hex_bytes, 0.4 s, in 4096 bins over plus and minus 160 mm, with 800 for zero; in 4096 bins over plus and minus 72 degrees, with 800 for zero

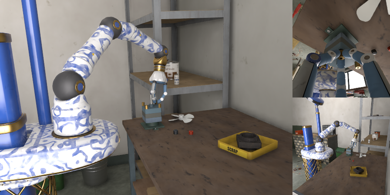R 36 300 1290, -15 96 -25, 52 -14 -84, 8, tips 0 -11 146, 9 6 146, -12 7 147. Base. Camera 420, -1 21 98, 100 5 0

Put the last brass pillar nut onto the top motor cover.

8008057FE8037FBA3AFFF8008008008008008008077F77F4800800800
